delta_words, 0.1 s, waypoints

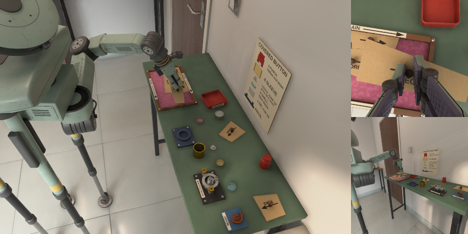R 10 779 933, 39 91 16, 40 -1 -92, 11. Base. Camera 1740, 0 73 68, 100 -1 0

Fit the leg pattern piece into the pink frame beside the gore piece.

R left 20 away 27 cw 3 close 11 B500500500
